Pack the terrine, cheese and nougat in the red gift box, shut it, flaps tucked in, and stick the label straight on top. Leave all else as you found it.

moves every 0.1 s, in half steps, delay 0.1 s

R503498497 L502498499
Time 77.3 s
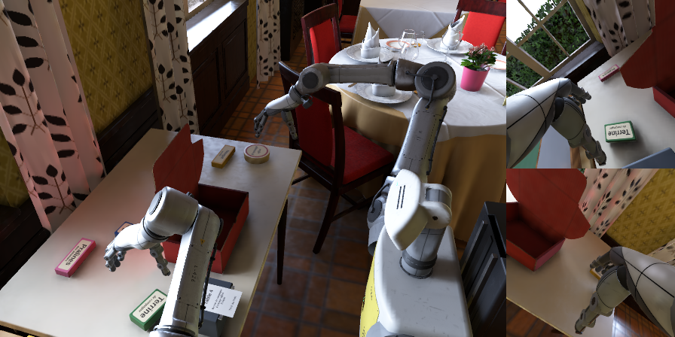C537 R517683541500600500403500524104t509490633i525612635m507613635r489613631e624626511 L434689411500600500597500476104t509510633i525388635m506387635r489387631e470670321

R503496497 L502496499
R500488497e494490502 L503488497e498492501
R500476497e494478502 L502478496e500482500
R503468497e495468504 L502468496e500472500
R503460497e497462503 L503462497e498464501
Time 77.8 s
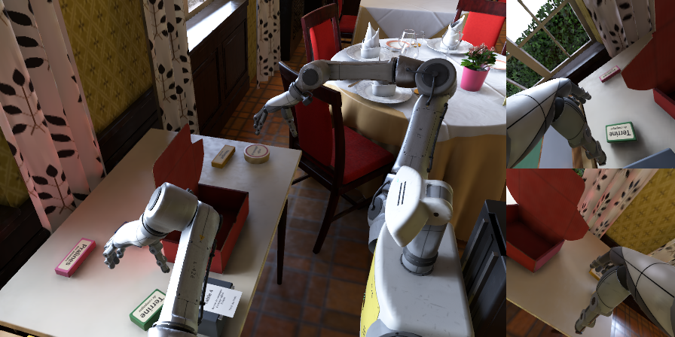C537 R517680541500600500403500524104t509490633i525612635m507613635r489613631e624623511 L434686411500600500597500476104t509510633i525388635m506387635r489387631e470668321

R502452499e496458501 L502454499e500458503
R502446499e494458500 L502446499e501454504
R502450496e496460501 L500450497e500458503
R502456496e497460503 L502458496e498462501
R502460496e495460504 L502460496e498462501
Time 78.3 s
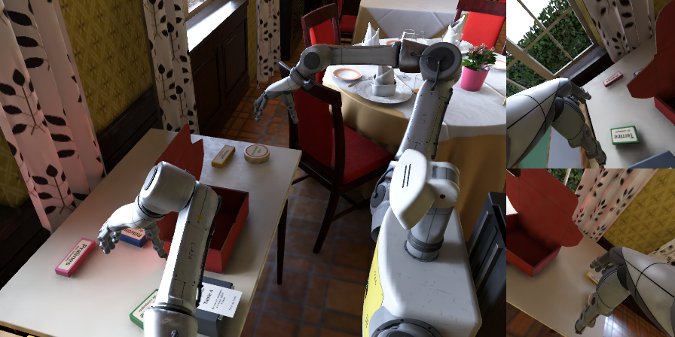C537 R517667541500600500403500524104t509490633i525612635m507613635r489613631e624613510 L434673411500600500597500476104t509510633i525388635m506387635r489387631e470656322

R502458499e494458502 L502458499e498460501
R502456499e496458501 L502456499e500460503
R503458497e496460501 L503458497e498462501
R502460496e497462503 L502462496e498464501
R502458496e495460504 L502460496e498464501
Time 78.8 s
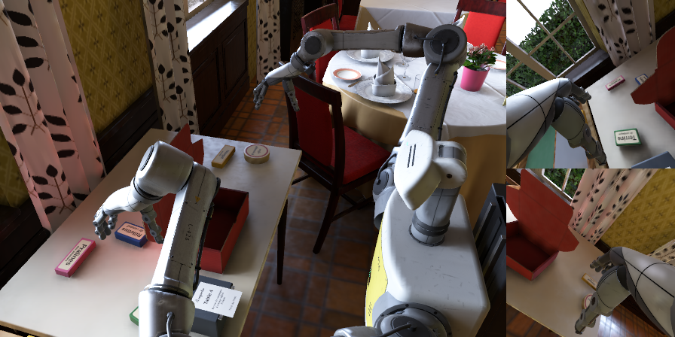C537 R517656541500600500403500524104t509490633i525612635m507613635r489613631e624601510 L434662411500600500597500476104t509510633i525388635m506387635r489387631e470645322

R503454497e495458504 L500456497e498460501
R503454497e496456501 L502454499e500458503
R502458499e494458502 L503458497e498460501
R500458497e495460504 L503460497e500462500
R502458496e495460504 L502460496e498462501
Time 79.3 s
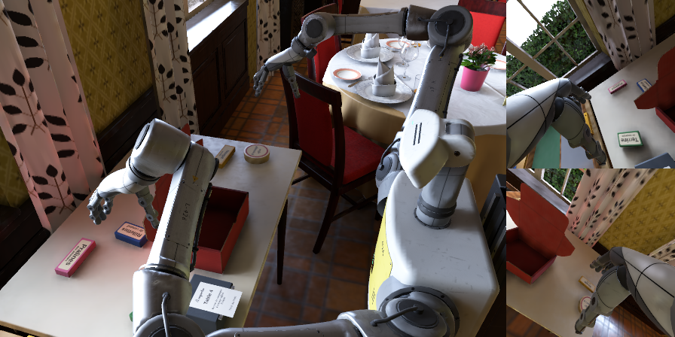C537 R517645541500600500403500524104t509490633i525612635m507613635r489613631e624590510 L434651411500600500597500476104t509510633i525388635m506387635r489387631e470634322

R503456497e496458501 L502456496e498460501
R503458497e496458501 L502456496e498460501
R503458497e495460504 L502458499e500460503
R502456496e495460504 L502458499e500460503
R500456497e494460502 L503458497e498462501
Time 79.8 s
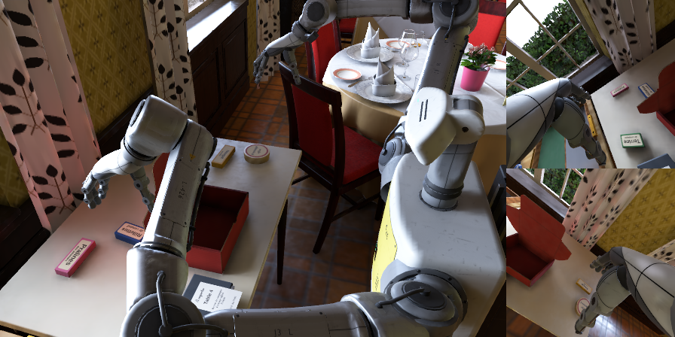C537 R517634541500600500403500524104t509490633i525612635m507613635r489613631e624578510 L434639411500600500597500476104t509510633i525388635m506387635r489387631e470622321

R503458497e494460502 L502458496e498464501
R503464497e495460504 L502464496e498466501
R502472496e495464507 L503474497e499470498
R502484496e494476505 L502484499e499482498
L500492497
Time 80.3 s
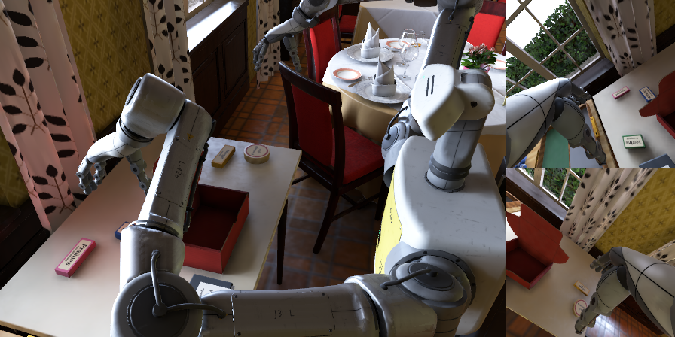C537 R517625541500600500403500524104t509490633i525612635m507613635r489613631e624568511 L434630411500600500597500476104t509510633i525388635m506387635r489387631e470612321

R502496499
hold
hold
hold
R501516507502496509500 L503520497500504500500t500498501i500502501m500502500r500502500
R499540520502490517500 L502548499500506500500t501495501i500505501m500505500r500505500
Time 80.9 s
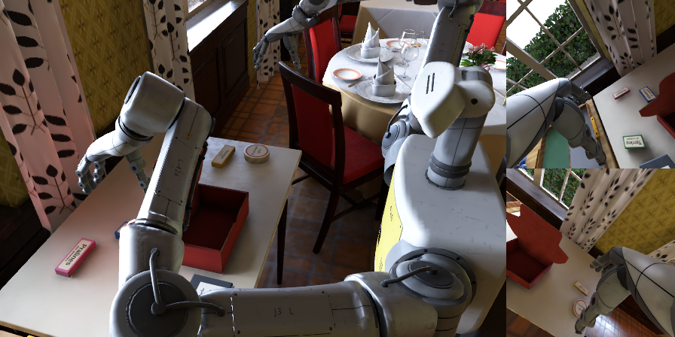C537 R517624541500600500403500524104t509490633i525612635m507613635r489613631e624567511 L433630411500600500597500476104t509510633i525388635m506387635r489387631e470611321

R496562532502486527500 L500576503500510500500t501494500i500504500m500505500r500505500
R494578542502482533500 L500592503501512502500t501495500i500501499m500505500r500505500
R493584543503480534500 L501600502501514502500m500504500r500504500
R493584541503482534500 L500602500502514499500
R492586539502484530500e509592547 L499602498502514499500t500497500i500493498m500501500e501560483
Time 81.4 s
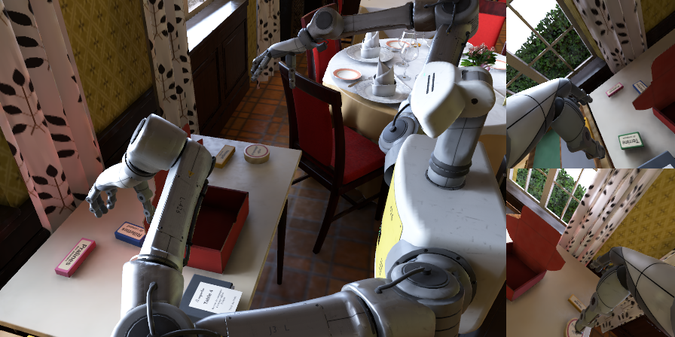C537 R514642551474597500404475510104t509490633i525612635m507613635r489613631e634588526 L433651412500600500594500466091t510503634i524397637m506394635r489394631e468625317

R490586540503488524500e497578539 L499602498500514500500t500490501i500497499m500502500e503558485
R490588543503492516500e485566537 L499600498500514500500t500500501i500495498m500501500e501560489
R488588545504496507500e473556534 L500600500503512500500t500503500i501498499e508564491
R488588545503502500500 L500600500503512500500i501496498e508564491
R488584545500506494500 L500600500500514500500i501496498e509564495
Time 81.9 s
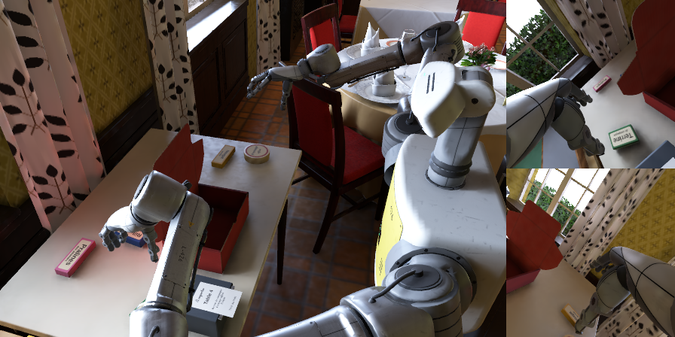C537 R510666563456590497410456499104t509490633i525612635m507613635r489613631e632609537 L432680413500600500589500454088t510500635i524396637m506396635r489395631e469641312

R488580545501510486500e439498527 L500600500500514500500i500495498e510560496
R485580544500512479500e427484526 L500598500501512502500i500495498e511558498
R484582543499516472500 L500580500501510502500t500495500i500494498m500501500
R483580544500520466500 L500558500503508500500t500487501i500498500m500504500
R483580544500522466500 L502532499t501479501i500504501m500506500
